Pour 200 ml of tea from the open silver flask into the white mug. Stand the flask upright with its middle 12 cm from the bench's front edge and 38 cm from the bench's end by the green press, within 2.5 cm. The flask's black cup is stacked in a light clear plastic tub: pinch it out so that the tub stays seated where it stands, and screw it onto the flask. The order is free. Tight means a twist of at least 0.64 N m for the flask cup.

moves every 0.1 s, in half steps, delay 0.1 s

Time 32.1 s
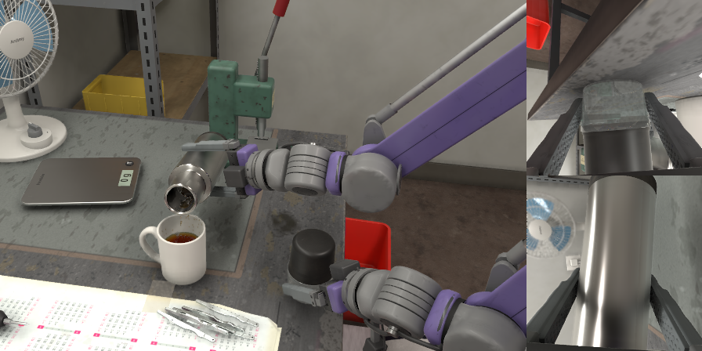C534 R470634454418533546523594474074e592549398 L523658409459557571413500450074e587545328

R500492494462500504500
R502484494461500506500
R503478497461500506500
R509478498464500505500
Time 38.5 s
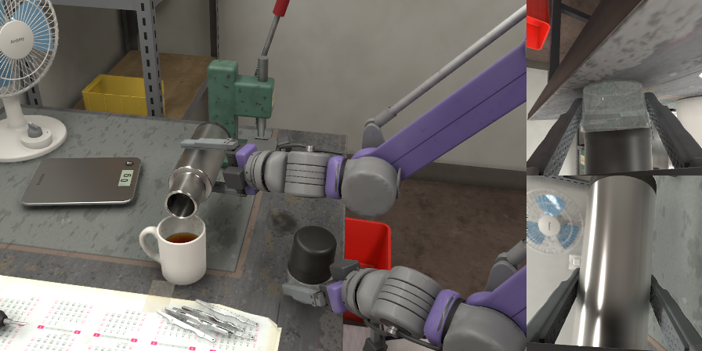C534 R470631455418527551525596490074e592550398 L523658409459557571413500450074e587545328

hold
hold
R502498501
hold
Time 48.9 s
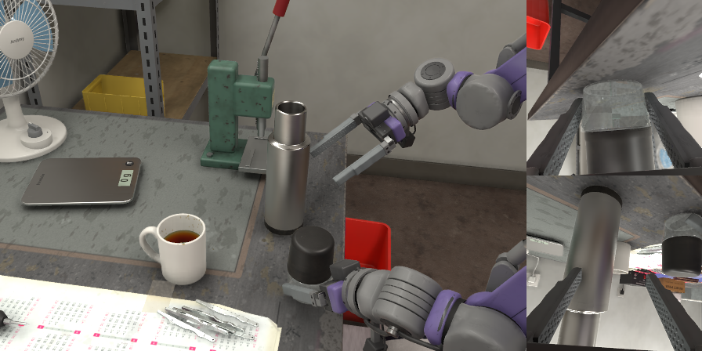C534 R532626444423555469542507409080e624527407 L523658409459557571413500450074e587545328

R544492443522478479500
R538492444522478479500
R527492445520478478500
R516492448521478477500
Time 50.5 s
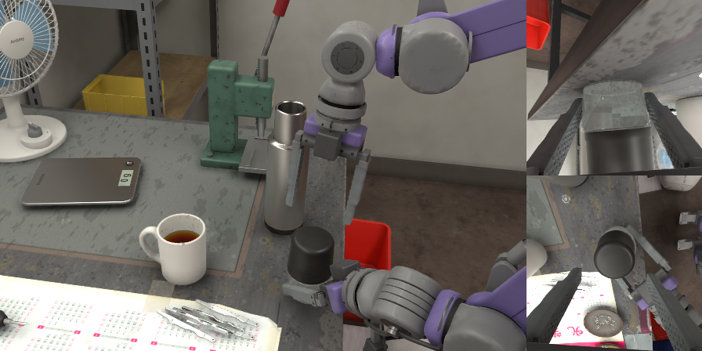C534 R524623407493600493592504461080e622521386 L523658409459557571413500450074e587545328

R500534500511488489500
R501520502
R502508501502498499500
hold
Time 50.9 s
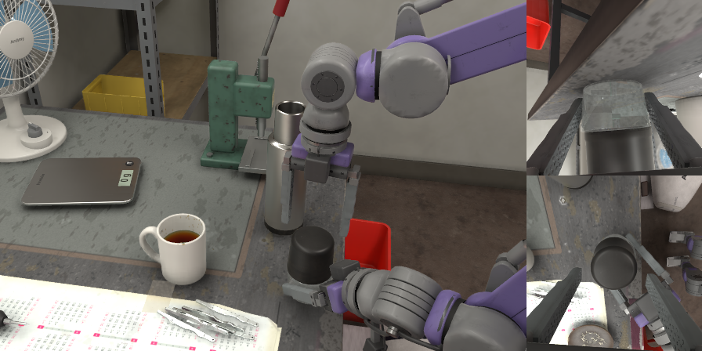C534 R524628407500600500595500468080e616525386 L523658409459557571413500450074e587545328

hold
R500516500
R498536499
R498550499
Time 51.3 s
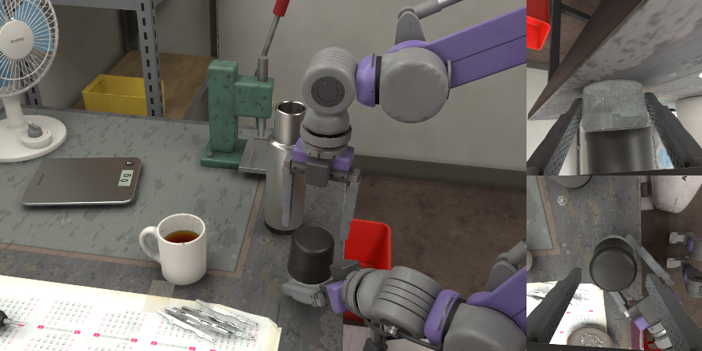C534 R524631407500600500595500468080e615525386 L523658409459557571413500450074e587545328

R498554499
R500550500
R500540500
R500522500
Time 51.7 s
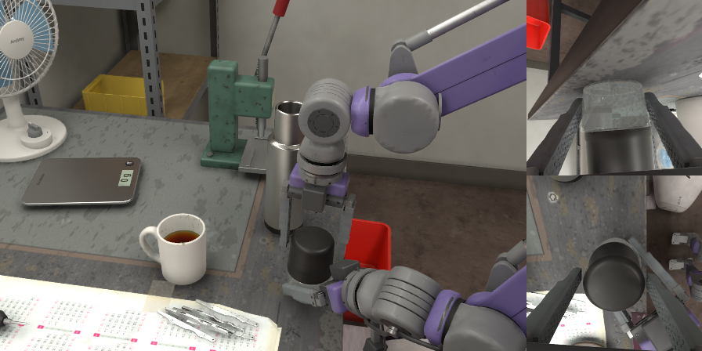C534 R524642407500600500595500468080e610528387 L523658409459557571413500450074e587545328

hold
hold
R500500500500500500460
R500500500500500500460
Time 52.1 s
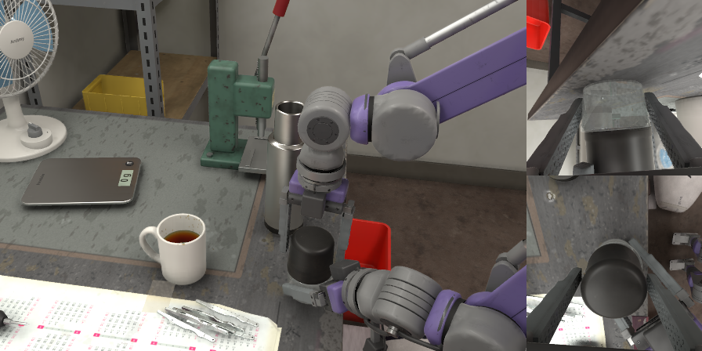C534 R524643407500600500595500468080e609529387 L523658409459557571413500450074e587545328

R500500500500500500460
R500500500500500500490
R500500500500500500490
R500500500500500500490
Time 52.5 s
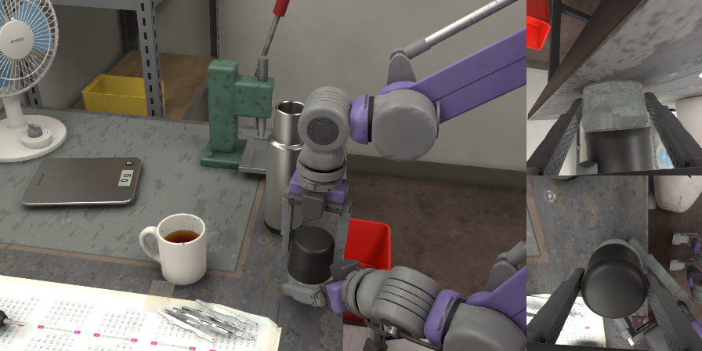C534 R524644407500600500595500468073e609529387 L523658409459557571413500450074e587545328

hold
hold
hold
hold
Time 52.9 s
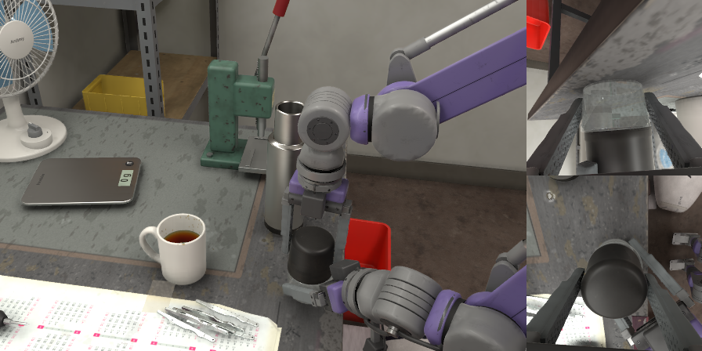C534 R524644407500600500595500468073e609529387 L523658409459557571413500450074e587545328

R500496500
R500492500
R500488500
R500488500
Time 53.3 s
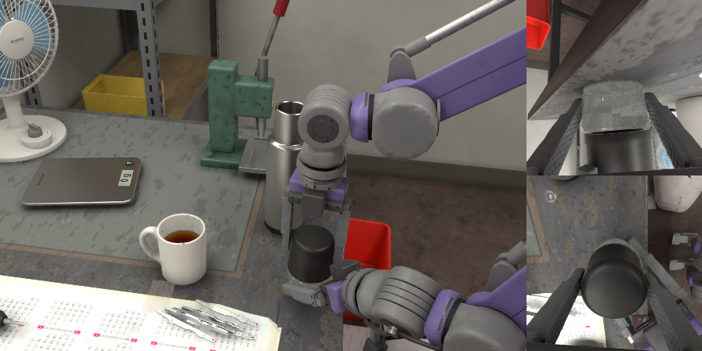C534 R524642407500600500595500468073e609529387 L523658409459557571413500450074e587545328

R500492500
R500496500
hold
hold
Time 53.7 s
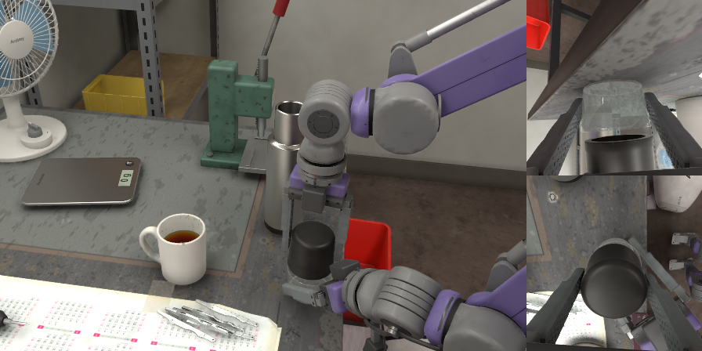C534 R524641407500600500595500468073e610529387 L523658409459557571413500450074e587545328

R500478500 L500500500500500500510
R499452502500498500500
R504424509500492500500
R507408520500482500500 L501500498
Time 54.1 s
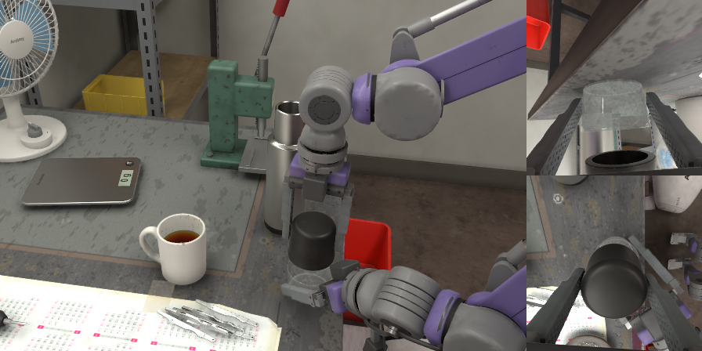C534 R524634408500600500595500470073e612527386 L523658409459557571413500450080e587545328

R510408532500472500500 L508490486
R512416540500466500500 L516478471
R513422543500462500500 L523468461
R515424545500462500500 L523460459
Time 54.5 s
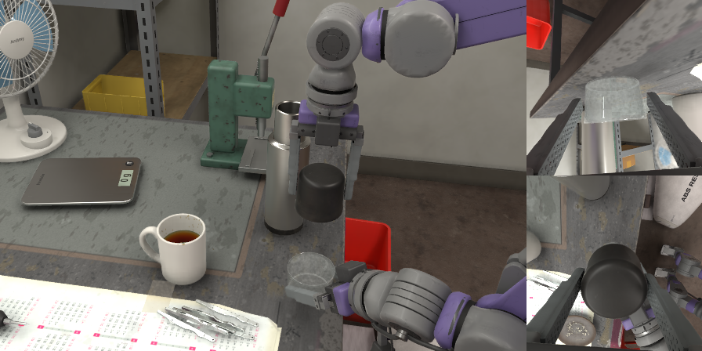C534 R526615415500600500600500491073e620522386 L525655405459557571413500450080e588543326

R513424545500462500500 L518440470502500501500
R510426546500462500500 L509418488505500503500
R504432547500462500500 L500410515507500504500
R500438548500462500500 L493414542509500505500
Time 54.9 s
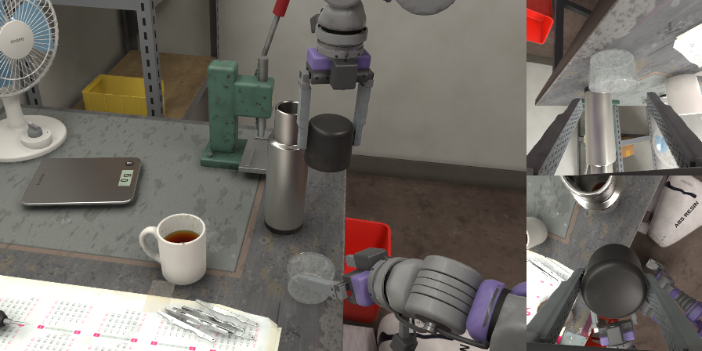C534 R528599424500600500598500519073e624521387 L529641400458555572413500450080e596532319

R490444551500462500500 L487436571509500505500
R482452553500462500500 L486460591509500506500
R468466558500462500500 L483476601509500506500
R457478561502462501500 L483480601509500505500
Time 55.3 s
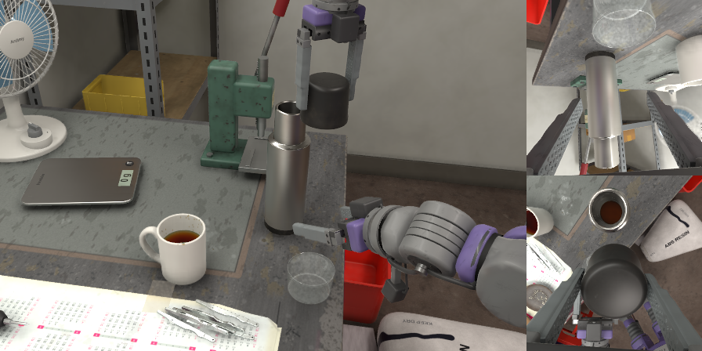C534 R526587435501600500589500546073e621523391 L526629416457549575413500450080e601529319

R448488563501462502500 L480486598509500505500
R449496559499464502500 L478490591507500504500
R464510542500472500500 L477498572505500503500
R482518520500480500500 L479502548505500503500
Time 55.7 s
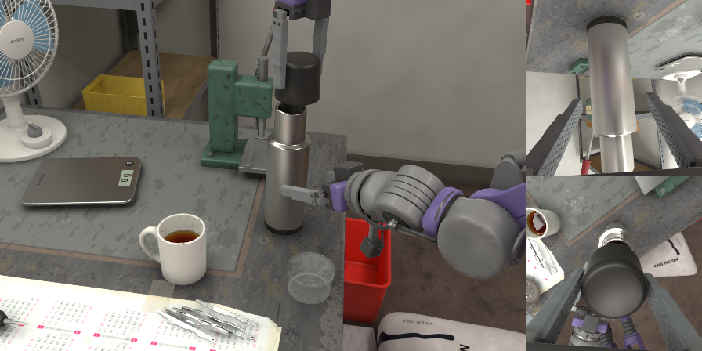C534 R516585448500600500573500568073e608534400 L522626436455544578413500450080e599535328

R495512505 L490502522
R500504500502496501500
hold
R500500500500500500500
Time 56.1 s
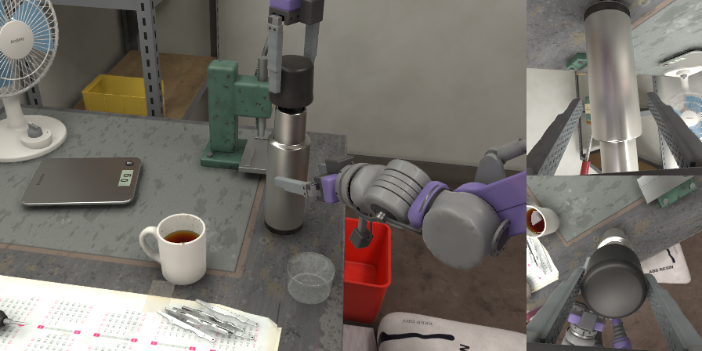C534 R514588450500600500568499573073e605537402 L520626440455542579413500450080e597539331

L498500501
R500504500500496500500 L493508511
R502510501500492500500 L488516522
R502518501500490500500 L483522531
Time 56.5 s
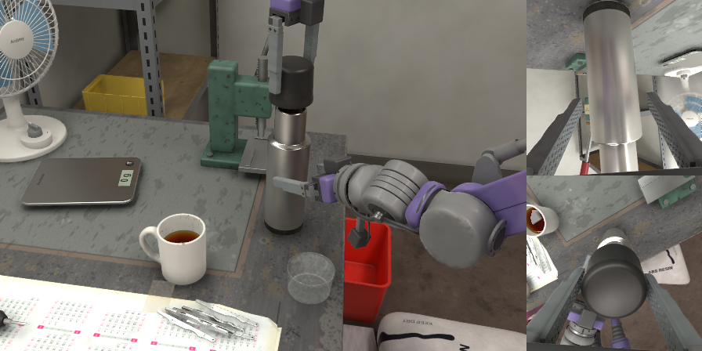C534 R514588450500600500567500574073e605537402 L519627442455542579413500450080e597539332

R503522503500490500500 L482524537
R501526502 L481526539
R502528501500496500500 L481526539
R500528500 L483524533
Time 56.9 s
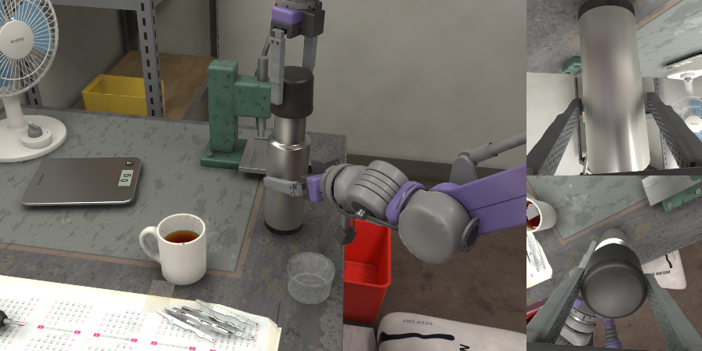C534 R515594450500600500563500578073e606535401 L515633450455542579413500450080e594546337

R500528500 L487518526500500500460
R500528500 L494510515500500500460
R501528498 L499504504500502500460
R501526498 L502500501500502500490
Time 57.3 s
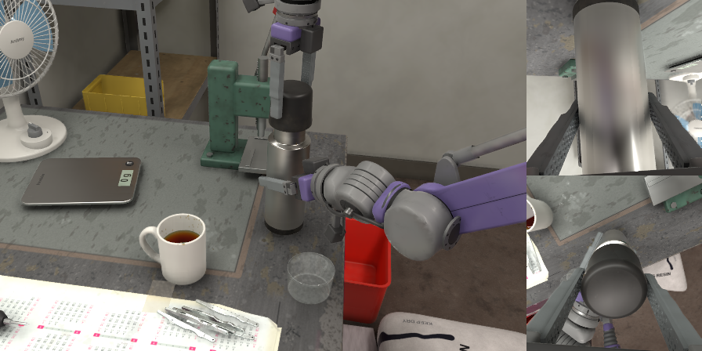C534 R515600450500600500562500578073e607535401 L513636454455542579413500450074e592552341

R500522500 L500500500500500500490
R499514502 L500500500500500500490
R500510500
R500508500
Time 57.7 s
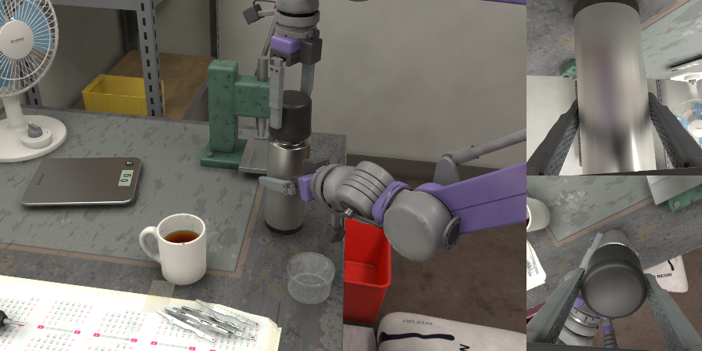C534 R515604450500600500562500578073e607535401 L513636454456542579413500451074e591552341

R500506500
hold
hold
hold
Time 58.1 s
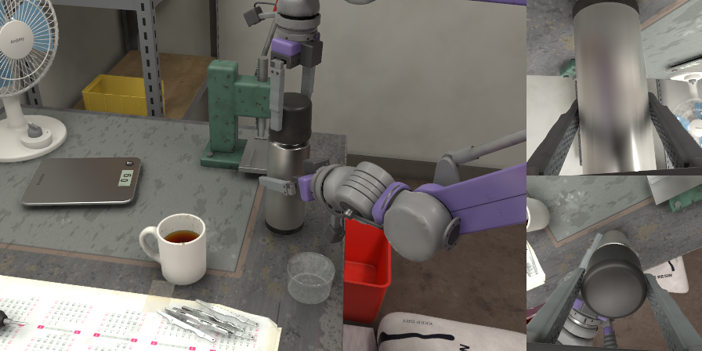C534 R515605450500600500562500578073e607535401 L513636454455542579413500451074e591552341

R500504500498524499500 L498500499498496499500
R500504500498550499500 L498500499498494499500
R500504500501576498500 L498502499500490500500
R498504499501594498500 L498502499501488498500
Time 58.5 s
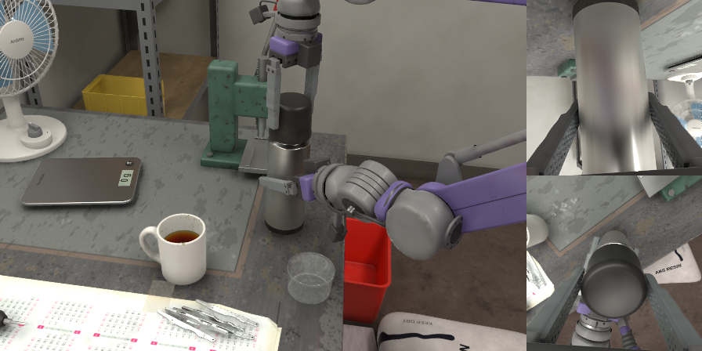C534 R515605450500600500579500561073e607535401 L513636454453542578414500449074e592552341

R500504500498606499500 L499502498498488499500
R500504500498612499500 L499502498498488499500
R500504500498614499500 L498502499501488498500
R498504499500614500500 L496502499501488498500
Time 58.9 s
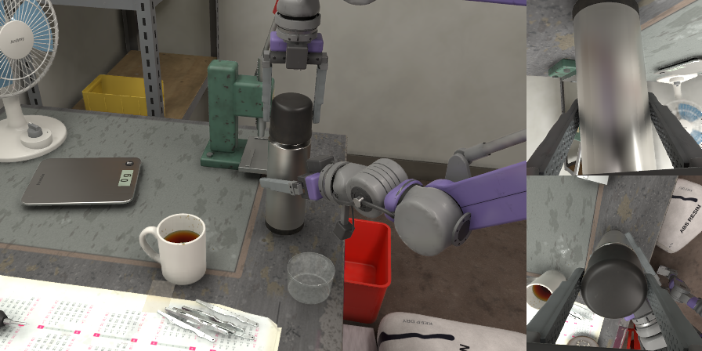C534 R515605450500600501599500488073e607535401 L512636454446542573419500441074e593552342

R498504499500614500500 L496502499501486498500
R499504502498616499500 L496502499501486498500
R499504502500616500500 L498502499501486498500
R500504500499614502500 L498502499501488498500
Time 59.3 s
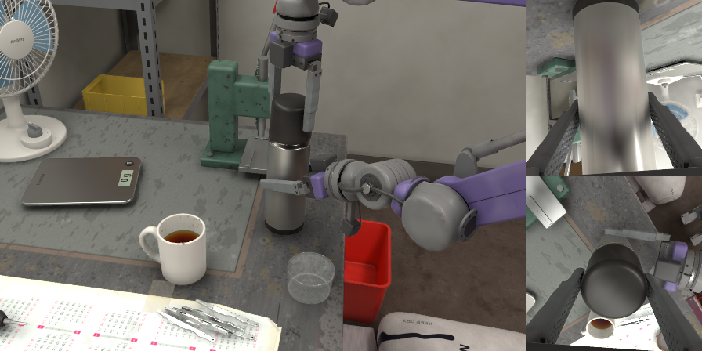C534 R515605450501600500557500418073e607535401 L512636454439542568425500433074e595552344

R500504500499614502500 L498502499501488498500
R499504502500614500500 L498502499501486498500
R499504502500614500500 L498502499501486498500
R499504502501614502500 L498502499501486498500
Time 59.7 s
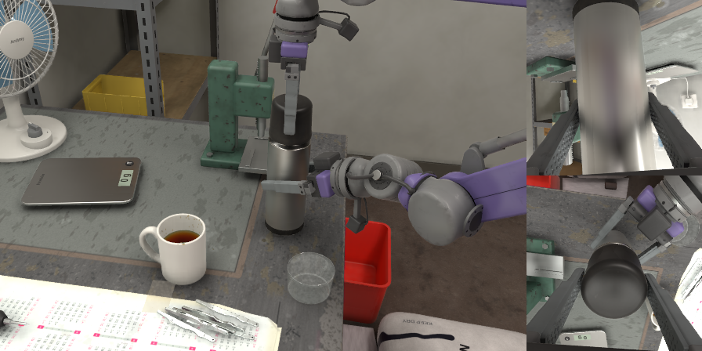C534 R515605450501600500478500402073e606535401 L512636453433542561432500426074e596552345

R498504499502614501500 L498502499501488498500
R498504501502614501500 L498502499501488498500
R499504502502614501500 L498502499500486500500
R499504502502614501500 L498502499500486500500
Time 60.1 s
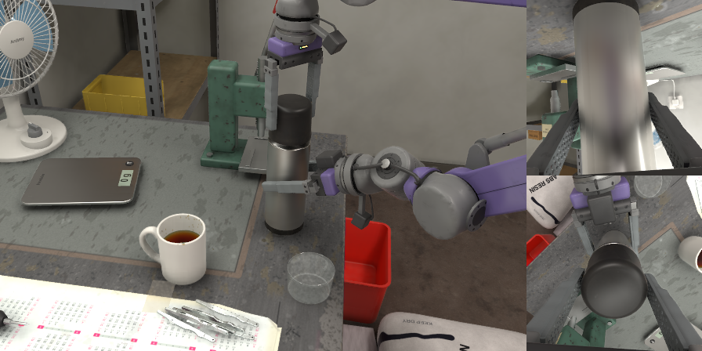C534 R515605450500600500413500450073e606535401 L511636453428542555439500421074e598553347

R499504502502614501500 L498502499501488498500
R499504502502614501500 L498502499501488498500
R499504502502614499500 L498502499501486498500
R499504502501614498500 L500502500501486498500
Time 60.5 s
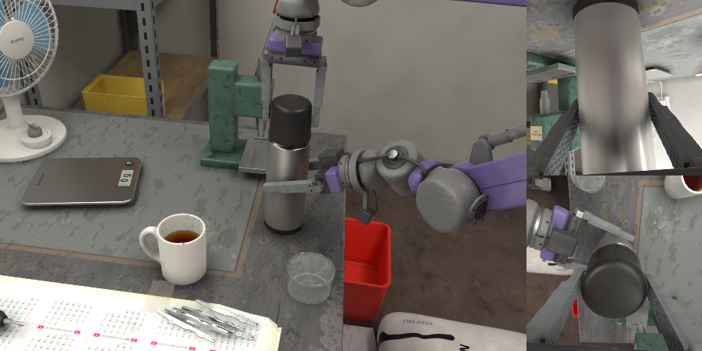C534 R515605449500600500405500531073e607535401 L511636452423542548447500415074e599554349

R499504502501614498500 L498502499500488500500
R499504502501612498500 L499502498500488500500
R500504500501600498500 L499500498500488500500
R499504502501584498500 L501500498500490500500
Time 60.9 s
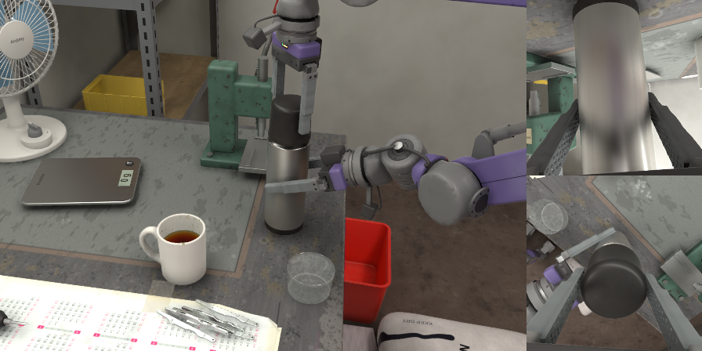C534 R515606450500600500457500590073e607535401 L511636452419542540455500410074e600556351

R499504502501562498500 L500500500
R500504500501546498500
R500504500501534498500
R500504500501526498500
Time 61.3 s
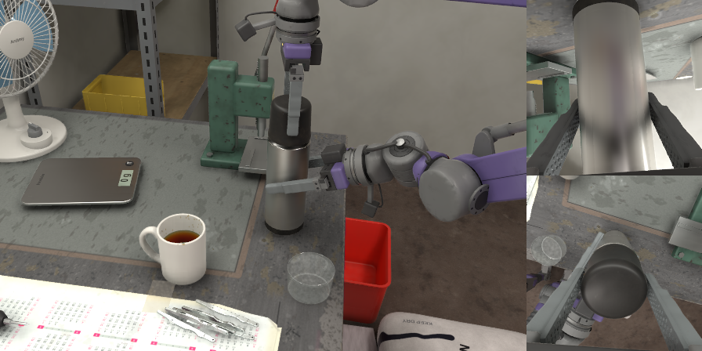C534 R515606450500600500498500600073e607535401 L511636452418542538458500409074e601557352

R499504502501522498500
R500504500501520498500
R500504500
hold
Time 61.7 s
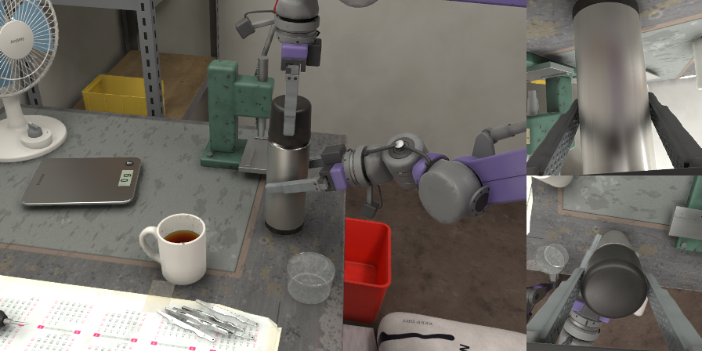C534 R515606450500600500511500599073e607535401 L511636452418542539456500410073e601556351

L500500500500496500500
hold
R499504502500506500500
R499506502500512500500
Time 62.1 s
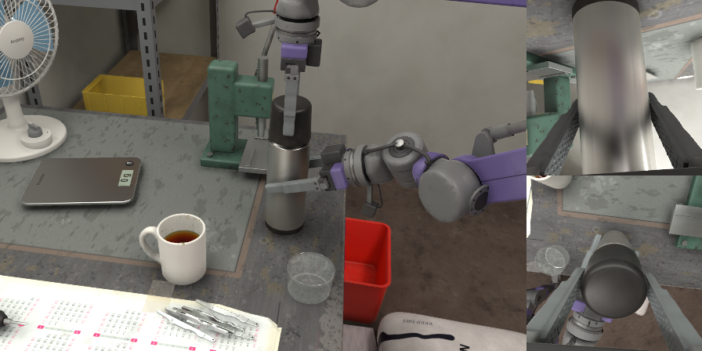C534 R515606450500600500512500599073e607535401 L510636452418542539457500410073e601557352

R499506502501516498500
R499506502501514498500
hold
hold
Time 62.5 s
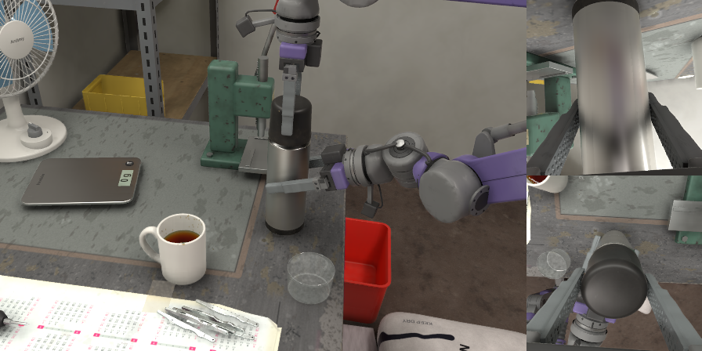C534 R515606450500600500519500598073e607535401 L511636452418542539457500410072e601556352

R500504500500502500510
R500500500500496500500
R500500500501480498500
R500500500501458498500
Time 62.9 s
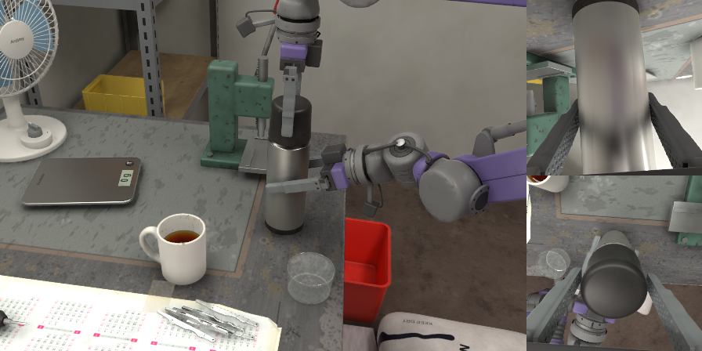C534 R515606450500600500515500599080e607535401 L510636452417542538458500409072e601557352

R500500500500430500500
R500500500500408500500
R500500500500398500500
R500500500500396500500
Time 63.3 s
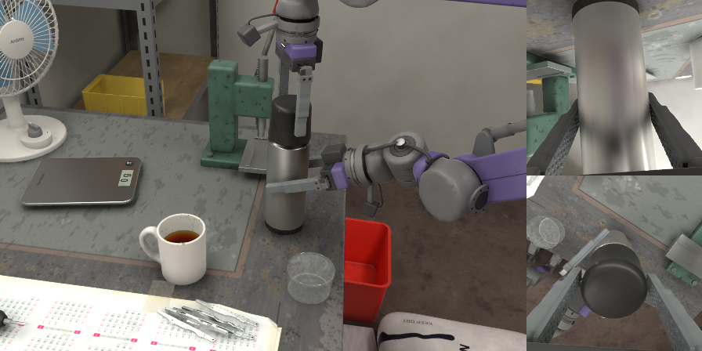C534 R515606450500600500461500592080e607535401 L510636452417542538459500409072e601557352

R500500500500398500500
R500500500500398500500
R500500500500396500500
R500500500501396498500
